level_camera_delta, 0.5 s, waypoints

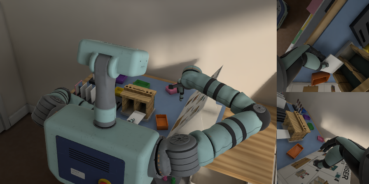R 205 758 1058, 0 100 9, -1 -9 100, 40, tips 13 13 105, 18 66 106, 3 66 105. L -11 960 1100, 47 3 88, 3 -100 1, 0, tips 13 -33 104, 18 -45 106, 3 -45 105. Base. Camera 1799, 1 58 82, 100 -2 0

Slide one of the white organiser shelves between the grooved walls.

R499500500500500500501t500500500i500500500m500500500 L505500505500493500501t501488496i499508496m500504498 B500500500
